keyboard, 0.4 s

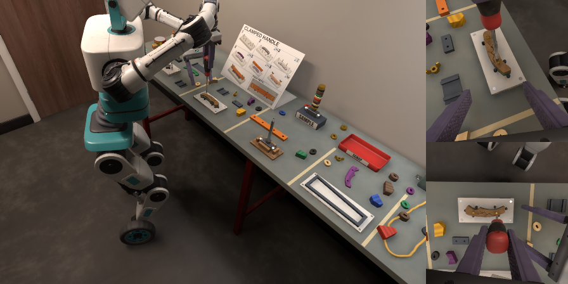R 9 679 1231, 0 100 0, -53 0 85, 33. L -19 819 1301, 26 82 -52, -89 0 -45, 90. Base. Camera 889, 3 70 72, 100 -5 0

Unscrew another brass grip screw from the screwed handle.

R> d1 f1 s2 e47 x33
